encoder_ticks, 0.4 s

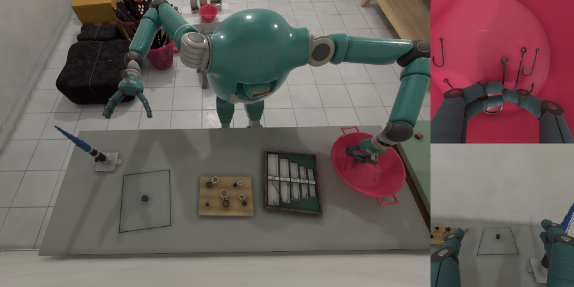R joints -56 27 65 144 156 -13 8, 266 -501 985, 99 -6 -14, -4 -99 12, 126, tips 0 -75 146, 12 74 147, -12 74 147. L joints 60 98 -45 109 91 -73 92, 443 428 755, 0 1 -100, -49 -87 -1, 0, tips 0 8 129, 12 -6 130, -12 -6 130. Torso joints 358. Base. Camera 700 -221 1567, -43 4 -90, 10 99 -1
1410,2361,2788,3682,3821,1896,2135,126,0,-75,146,12,74,147,-12,74,147,2729,3167,1540,3293,3085,1216,3094,0,0,8,129,12,-6,130,-12,-6,130,358,0,0,2048

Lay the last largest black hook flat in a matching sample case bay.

1410,2360,2788,3682,3821,1895,2134,126,0,-75,146,12,74,147,-12,74,147,2736,3178,1549,3296,3099,1202,3092,0,0,6,127,12,-4,129,-12,-4,129,358,0,0,2048
